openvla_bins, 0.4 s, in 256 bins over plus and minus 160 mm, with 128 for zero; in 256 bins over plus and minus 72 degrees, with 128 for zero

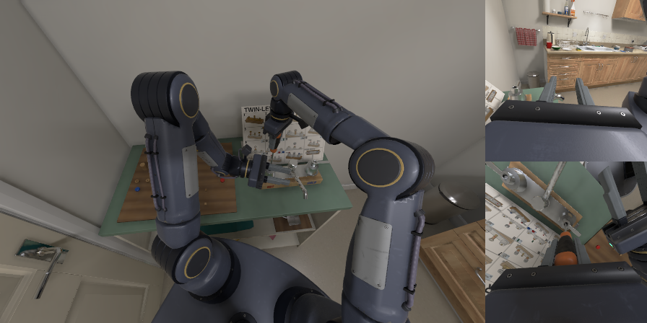R 121 -69 647, 1 62 78, -65 60 -47, 29. L 146 50 578, 98 19 -9, -21 77 -60, 36. Base. Head 25 52. Camera 1584, 0 -62 -79

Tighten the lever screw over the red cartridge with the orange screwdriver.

129 125 125 128 115 112 1 128 128 128 128 128 128 83 128 128 128 128 128
